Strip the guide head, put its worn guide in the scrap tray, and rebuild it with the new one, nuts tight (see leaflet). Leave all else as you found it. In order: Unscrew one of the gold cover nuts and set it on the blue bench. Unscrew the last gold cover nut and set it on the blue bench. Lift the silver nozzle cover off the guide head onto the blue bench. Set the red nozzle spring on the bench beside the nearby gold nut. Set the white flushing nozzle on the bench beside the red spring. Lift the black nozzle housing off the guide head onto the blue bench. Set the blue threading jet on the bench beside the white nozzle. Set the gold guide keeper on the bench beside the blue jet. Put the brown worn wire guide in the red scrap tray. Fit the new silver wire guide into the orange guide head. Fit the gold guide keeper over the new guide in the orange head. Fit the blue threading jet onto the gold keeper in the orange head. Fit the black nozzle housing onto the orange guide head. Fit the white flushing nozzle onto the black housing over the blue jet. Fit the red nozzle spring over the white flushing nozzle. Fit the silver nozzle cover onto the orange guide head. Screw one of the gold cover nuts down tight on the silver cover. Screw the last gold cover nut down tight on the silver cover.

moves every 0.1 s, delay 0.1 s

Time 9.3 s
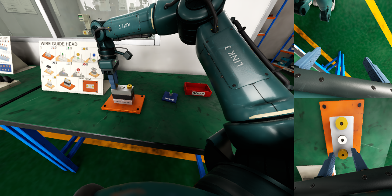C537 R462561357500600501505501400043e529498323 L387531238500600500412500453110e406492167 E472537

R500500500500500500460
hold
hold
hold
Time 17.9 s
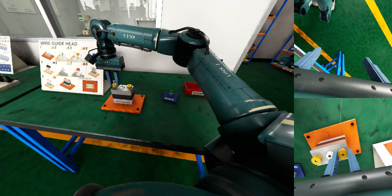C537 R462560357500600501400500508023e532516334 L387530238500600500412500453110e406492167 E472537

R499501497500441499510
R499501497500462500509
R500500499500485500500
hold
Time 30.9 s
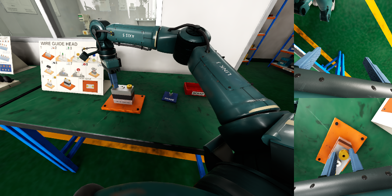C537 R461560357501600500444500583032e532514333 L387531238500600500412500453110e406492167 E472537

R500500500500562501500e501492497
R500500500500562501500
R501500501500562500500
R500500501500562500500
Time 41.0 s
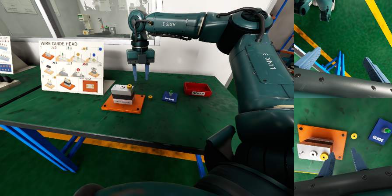C537 R493554360500600500599500513042e562506330 L387531238500600500412500453110e406492167 E472537

R485500494500559500500e486488495
R487500494500559500500e487488494
R488501495500559500500
R489501495500558500500
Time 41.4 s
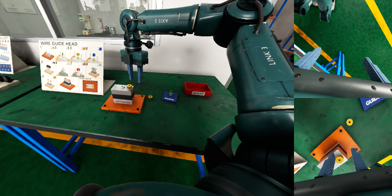C537 R487554357500600500575500433042e556501328 L387530238500600500412500453110e406492167 E472537

R489501495500553500500
R486504494500533500500
R484507493500512500500
R489506495
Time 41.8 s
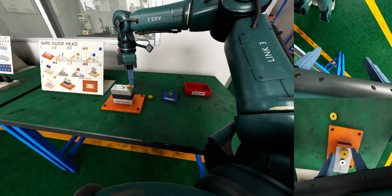C537 R481555355500600500523500403042e551497325 L387530238500600500412500453110e406492167 E472537

hold
R500500500
hold
R500501500500501500500
R500504500500506500500
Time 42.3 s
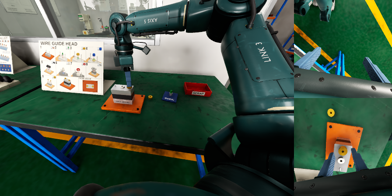C537 R479556354500600500523500403042e549497326 L387530238500600500412500453110e406492167 E472537

R500508501500510500500
R500510501500508500500
R500509500
hold
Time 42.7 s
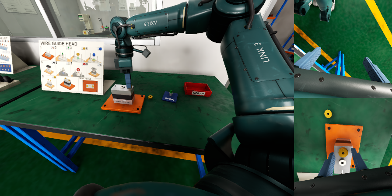C537 R479559354500600500514500401042e548498326 L387530238500600500412500453110e406492167 E472537

hold
R500500500
R500500500500500500460
R500500500500500500460
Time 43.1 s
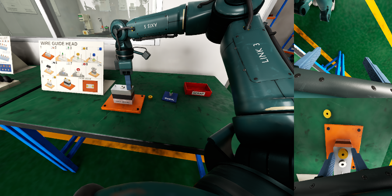C537 R479560354500600500513500401042e549498326 L387530238500600500412500453110e406492167 E472537

R500500500500500500461
hold
hold
hold
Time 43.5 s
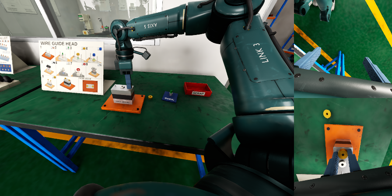C537 R479560354500600500513500401023e549498326 L387530238500600500412500453110e406492167 E472537

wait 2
R500500500500475500500
R500500500500450500500e503508506
R500500500500439500500
R499500500500439500500
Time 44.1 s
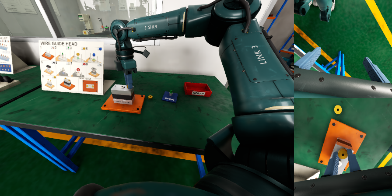C537 R479560354500600500555500417023e549500327 L387531238500600500412500453110e406492167 E472537

R499500500500438500500
R499500500500438500500
R499500500499438500500e502510505
R499500500499439500500
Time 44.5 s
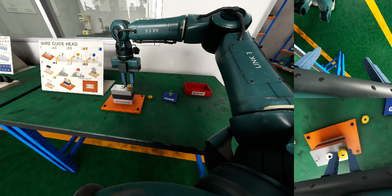C537 R479560354500600501598500480023e551505331 L387531238500600500412500453110e406492167 E472537

R499500499500439500500
R499500499500438501500e501508504
R499500499500437501500
R499501499500438501500
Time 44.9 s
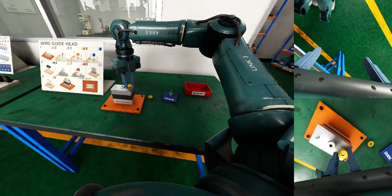C537 R479560354500600500577500563023e551509332 L387531238500600500412500453110e406492167 E472537

R499501499500438500500
R499501499499438500500
R499501499499438500500e499507503
R499501499499438500500
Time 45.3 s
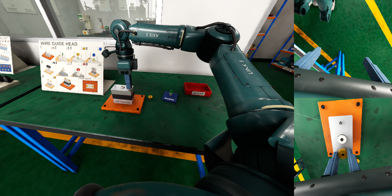C537 R479560355500600500488500599023e551513334 L387530238500600500412500453110e406492167 E472537

R498501499499438500500
R498501499499438500500
R498501499499438500500e499506502
R499501499499437500500
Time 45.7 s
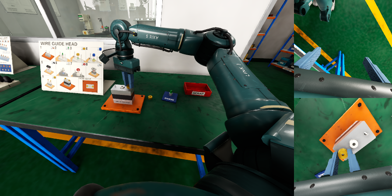C537 R479560355500600501415500552023e551516336 L387530238500600500412500453110e406492167 E472537

R498501498499438500500
R498501498499438500500
R498501498499437500500e498506502
R498501498499442500510
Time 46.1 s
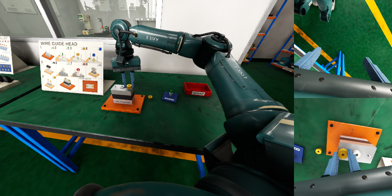C537 R479560355500600501406500466023e551519336 L387530238500600500412500453110e406492167 E472537

R498501498499463500509
R499501499500485500500
R500500500500497500500
R501500500500504500500
